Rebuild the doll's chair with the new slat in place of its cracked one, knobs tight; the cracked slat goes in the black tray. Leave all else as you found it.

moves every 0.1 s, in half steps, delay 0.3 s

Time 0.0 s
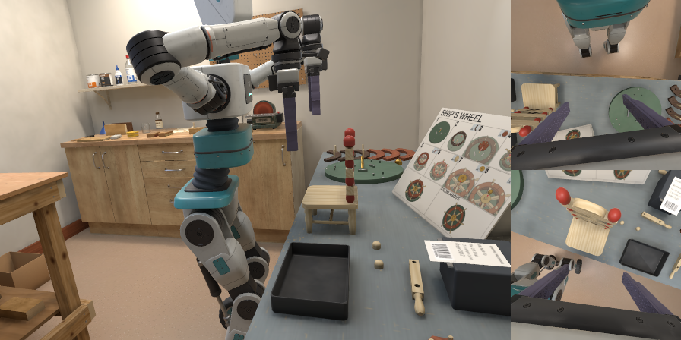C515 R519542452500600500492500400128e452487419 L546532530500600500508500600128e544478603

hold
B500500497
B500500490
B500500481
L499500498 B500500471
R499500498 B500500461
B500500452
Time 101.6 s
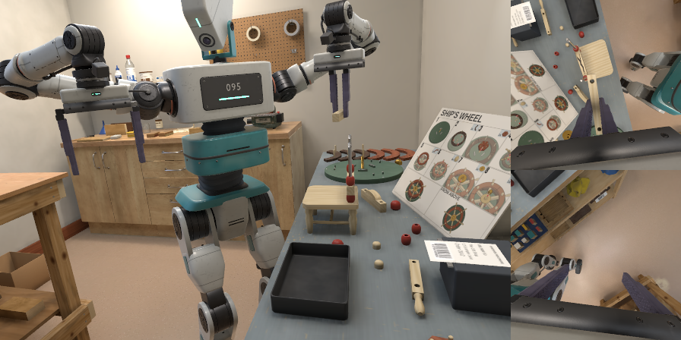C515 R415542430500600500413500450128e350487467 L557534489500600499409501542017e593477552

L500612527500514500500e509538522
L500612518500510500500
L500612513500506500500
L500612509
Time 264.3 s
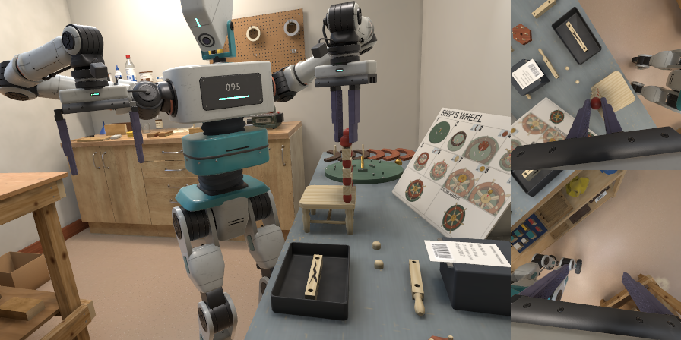C515 R414542430500600500413500451128e350488467 L550541445500600500432500574025e578478515

L500500500500612500500
L500500500500614500500e504512498
L500500500500614500500
L500500500500612500500
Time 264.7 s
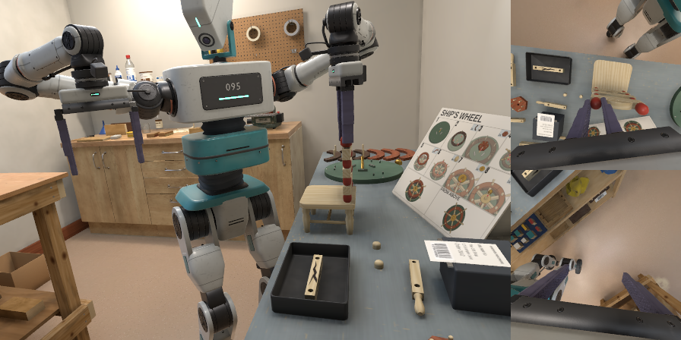C515 R414542430500600500413500451128e350488467 L550541445500600500512500599025e579481514

L500500500500612500500
L500500500500614500500e501508497
L500500500500606500511
L499500498500566500500
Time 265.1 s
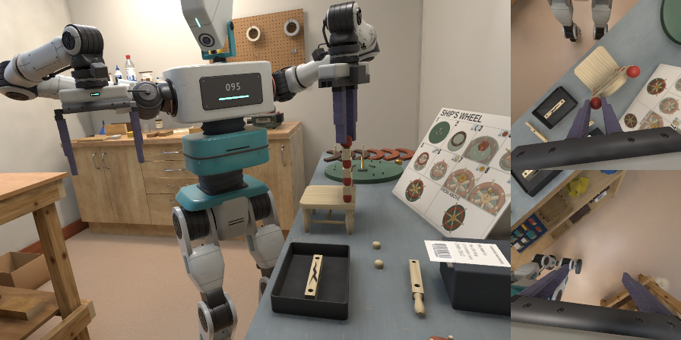C515 R414542431500600500413500451128e350488467 L550541445500600500583500556025e580484513

hold
hold
L500500500500500500500
hold
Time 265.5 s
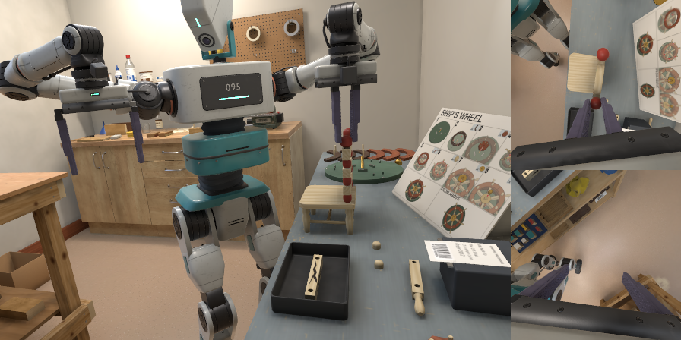C515 R414542431500600500413500451128e350488467 L550541445500600500600500498025e580486513

hold
hold
L500500500500452500500
L500500500500406500500
L500500500500390500500e497484504
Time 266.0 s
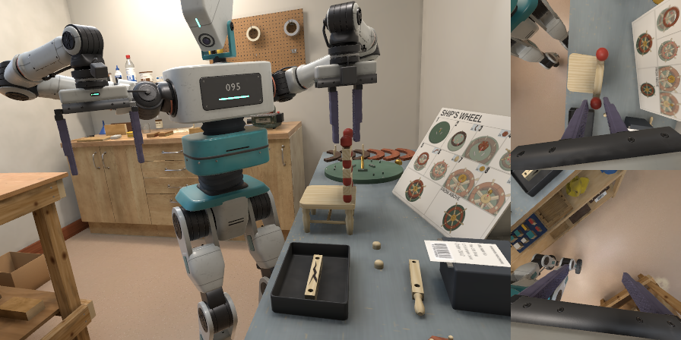C515 R414542431500600500413500451128e350488467 L550541445500600500600500498036e580486513

L500500500500388500500
L498500501500388500500
L498500501500388500500
L500500500500388500500
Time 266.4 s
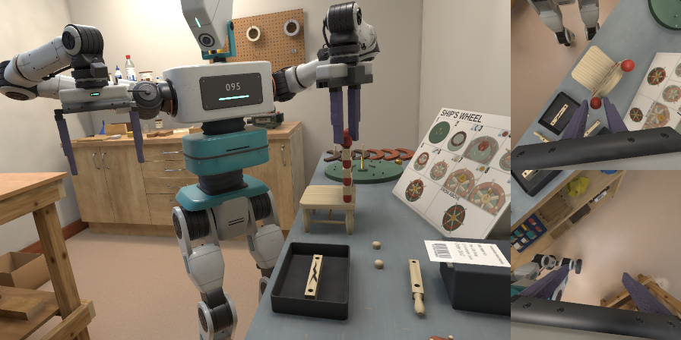C515 R414542431500600500413500451128e350488467 L550541445500600500580500560036e580484513

L500498500498388501500e496482504
L500500500498388501500
L500500500500388500500
L500500500500388500500e492482502
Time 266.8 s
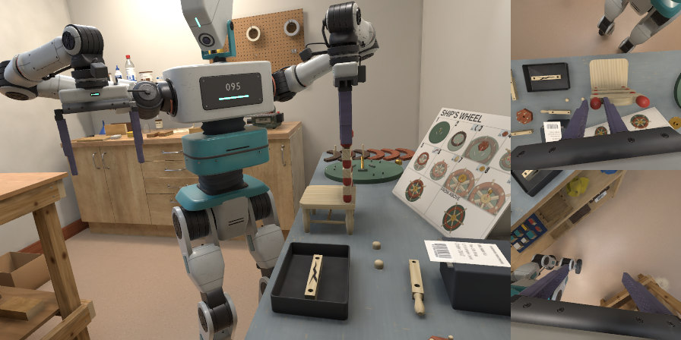C515 R414542431500600500413500451128e350488467 L550541445500600500518500598036e579482513

L500500500500388500500
L500498500500388500500
L499500498498388501500
L500500500498388501500e492478506
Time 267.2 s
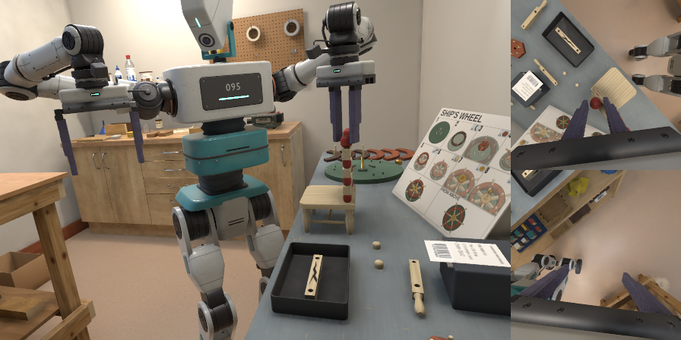C515 R414542430500600500413500451128e350488467 L550541445500600500430500571036e578478514

L501500502500388500500
L500498500500388500500
L500500500500388500500
L500500500500388500500
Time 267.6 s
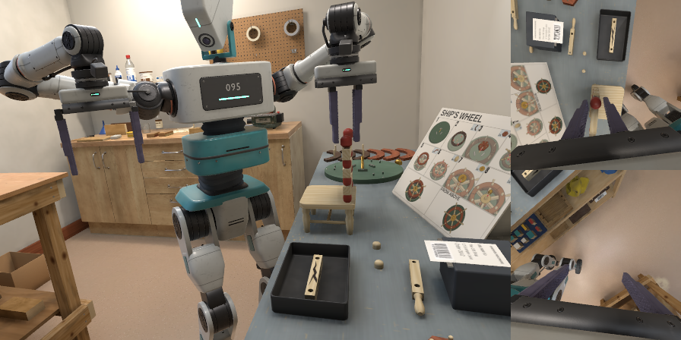C515 R414542430500600500413500451128e350488467 L550541445500600500400500494036e577474515

L500500500500388500500e484474504
L499500498500388500500
L500500500500396500464
L500500500500436500500
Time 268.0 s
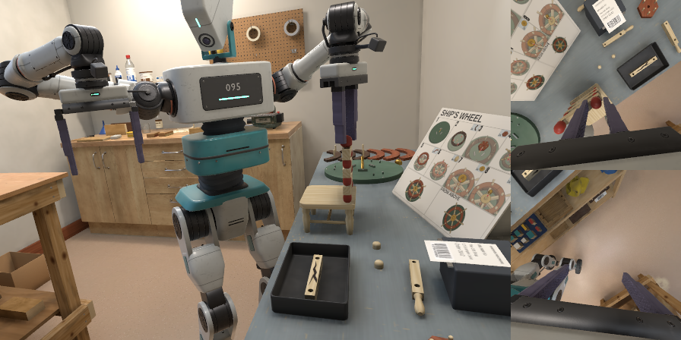C515 R414542430500600500413500451128e350488467 L550541445500600500431500428036e574470516

L500498500500478500500
L500500500
hold
hold
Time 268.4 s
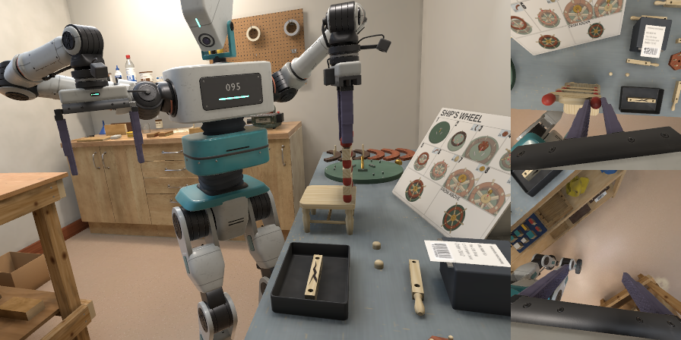C515 R414542431500600500413500451128e350488467 L550541445500600500493500400027e571466517

L500500500500548500500
L500500500500596500500
L500500500500612500500
L500500500500612500500e513518498
L500500500500612500500
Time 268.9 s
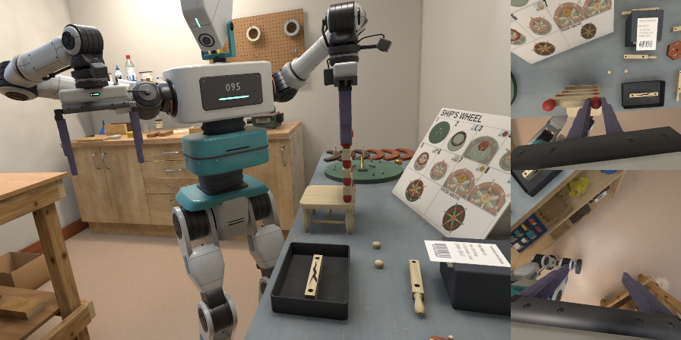C515 R414542431500600500413500451128e350488467 L550541445500600500470500405026e572467516

L500500500500612500500
L500500500500614500500
L500500500500614500500
L500500500500612500500e505512497
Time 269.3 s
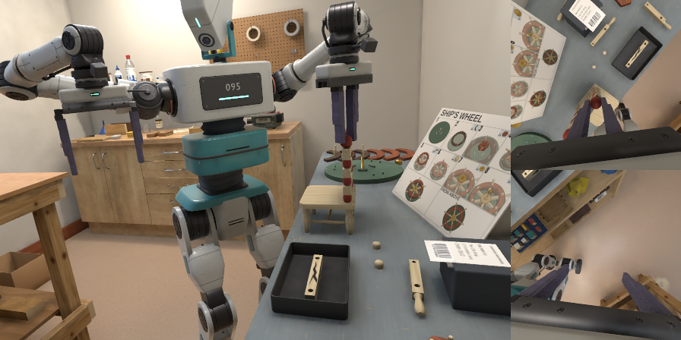C515 R414542430500600500413500451128e350488467 L550541445500600500409500459026e575471516

L500500500500612500500
L500500500500614500500
L500500500500606500500
L500500500500564500500
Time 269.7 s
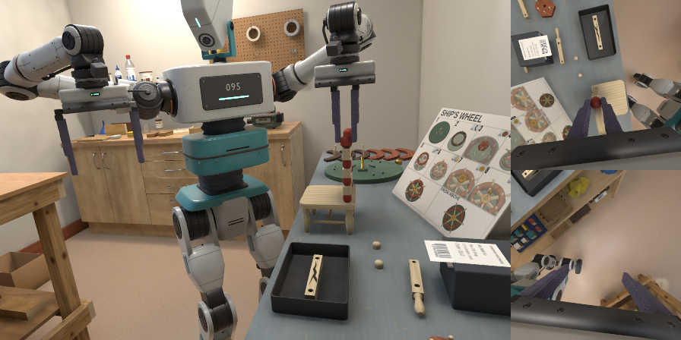C515 R414542430500600500413500451128e350488467 L550541445500600500409500542026e577476515

L498500501500522500500
hold
hold
L501506502
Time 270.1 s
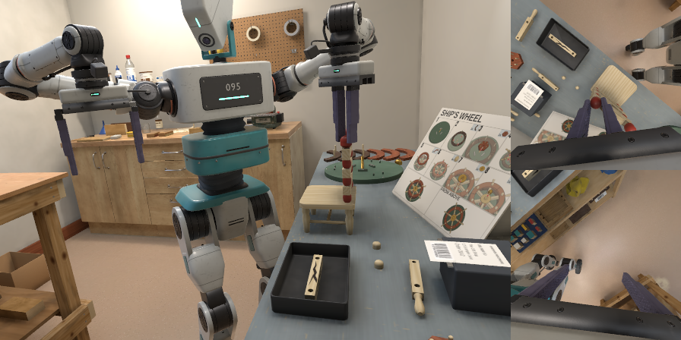C515 R414542430500600500413500451128e350488467 L550541445500600500450500587026e579479514

L499512503
L500514504
hold
hold
hold
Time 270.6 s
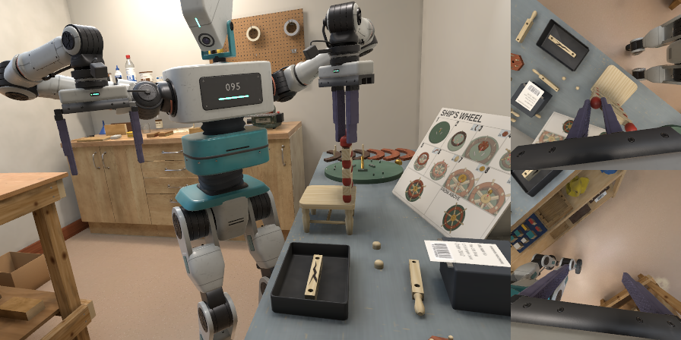C515 R414542431500600500413500451128e350488467 L550541445500600499450501587026e579479514

hold
L500514504502526499500
L500514504502552499500
L500514504504560500500
L500514504504560500500e501508497
L500514504503562501500
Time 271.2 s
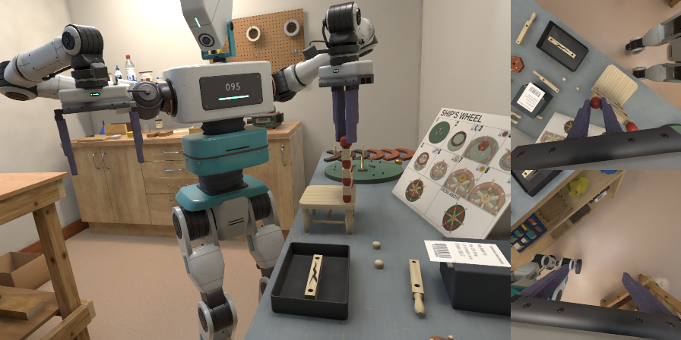C515 R414542431500600500413500451128e350488467 L550541445500600498457502590026e579479515

L500512504502562499500
L500512504502562499500
L500512504504558500500
L500510504503536501500
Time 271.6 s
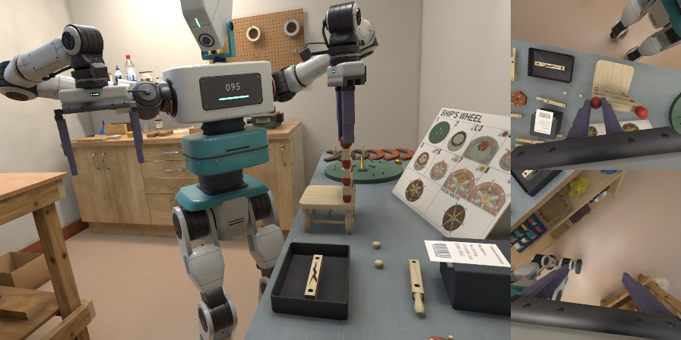C515 R414542431500600500413500451128e350488467 L550541445500600499500501600026e580481514

L502510504502514499500
hold
hold
L503506501
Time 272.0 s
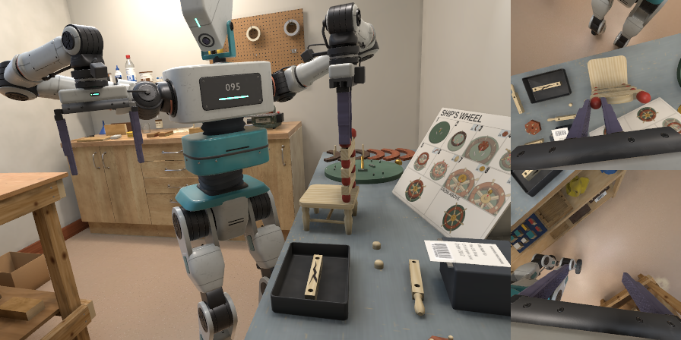C515 R414542431500600500413500451128e350488467 L550542445500600500535500594026e580483514

L502504499502502499510
L502502499
hold
hold
L500500500500500500500
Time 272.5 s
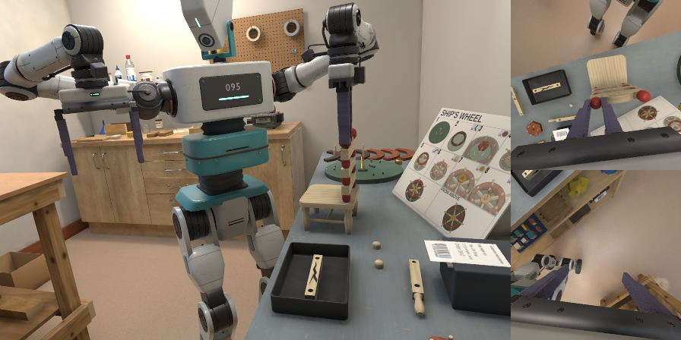C515 R414542431500600500413500451128e350488467 L550542445500600500538500593026e580483514

hold
L500500500
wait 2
L500472500500500500503
L498442505500500500513
L493426521
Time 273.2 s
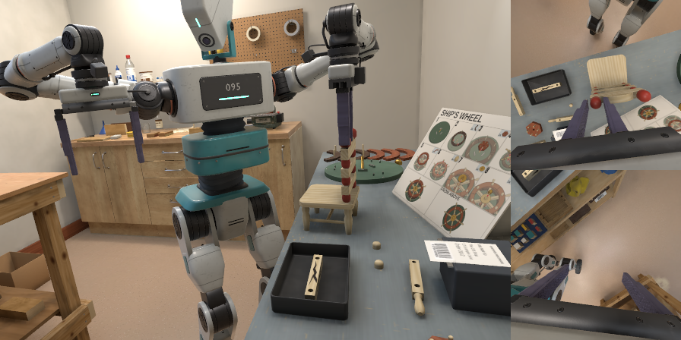C515 R414542430500600500413500451128e350488467 L550542445500600500538500592036e580483514

L488430544500500500525
L483448573e518468549
L477468594502500499509e528476564
L474488600e530490565
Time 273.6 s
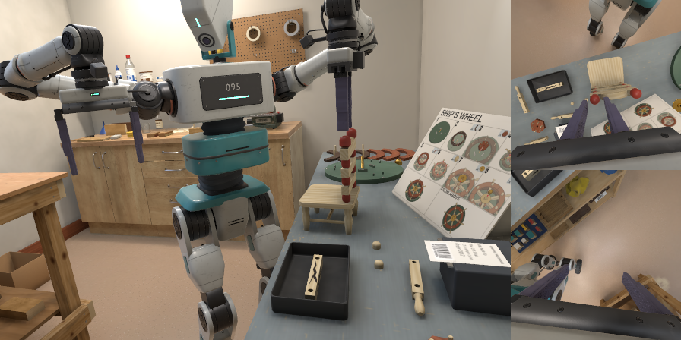C515 R414542430500600500413500451128e350488467 L549532447500600500538500592049e579479515

L475504593e529500559
L481510570
L489508546
L494506523
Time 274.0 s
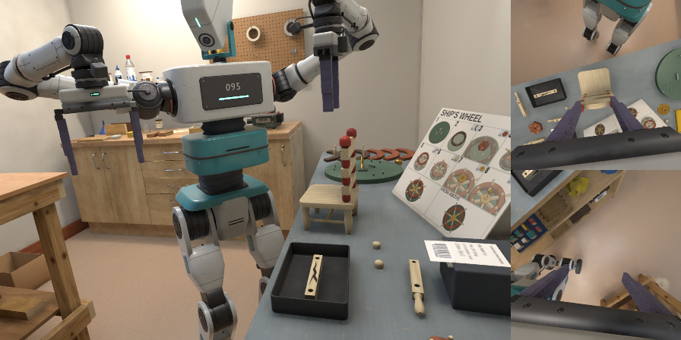C515 R414542431500600500413500451128e350488467 L545524465501600499538501592070e584474527

L497502508501500502500
hold
hold
hold
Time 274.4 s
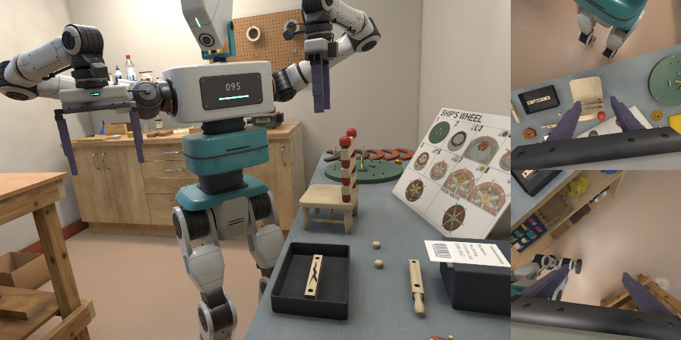C515 R414542431500600500413500451128e350488467 L543525476501600499538500592070e588474534

hold
hold
hold
hold
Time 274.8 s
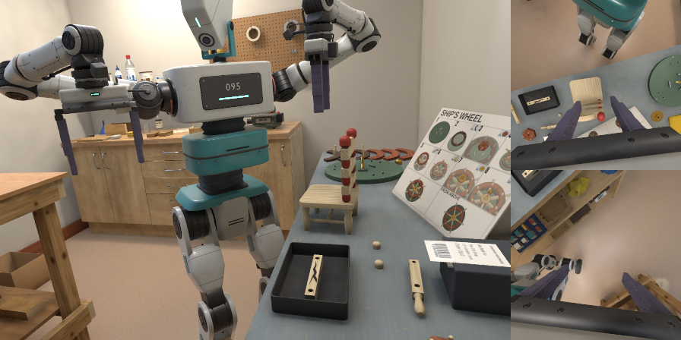C515 R414542431500600500413500451128e350488467 L542525477500600500538500592070e588474534

hold
hold
hold
hold
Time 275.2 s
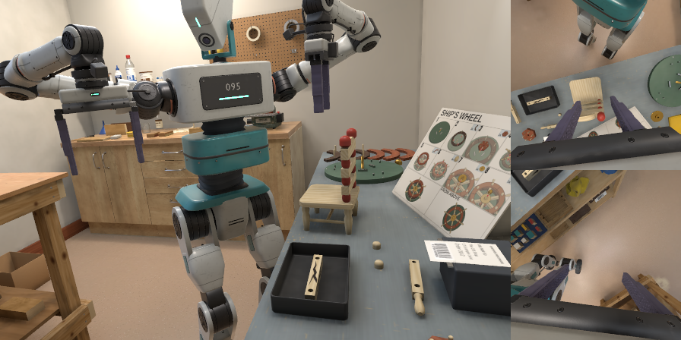C515 R414542431500600500413500451128e350488467 L542525477500600500538500592070e588474534

hold
hold
hold
hold
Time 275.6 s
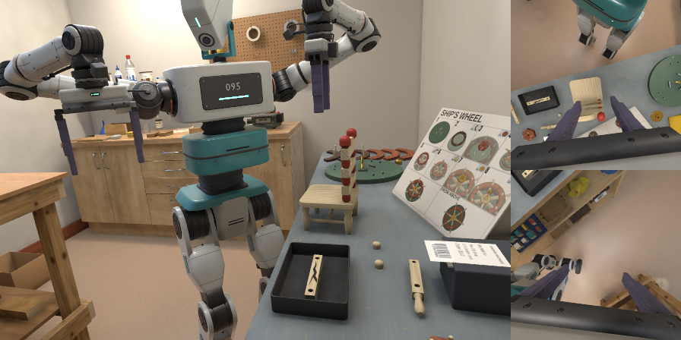C515 R414542431500600500413500451128e350488467 L542525477500600500538500592070e588474534

done
